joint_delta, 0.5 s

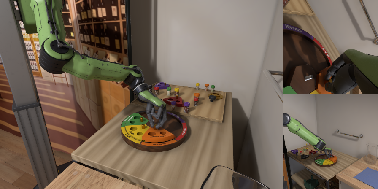R joints -18 49 91 -68 62, 320 -572 59, -26 -29 -92, 64 -77 7, 4, tips 15 36 124, 24 55 125, 6 56 125, -10 43 55. Torso joints 900. Base. Camera -42 -1064 444, 48 79 -38, 85 -53 -2

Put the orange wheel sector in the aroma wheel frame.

R503494491512500496t501511496i499496499m500491495r500500500
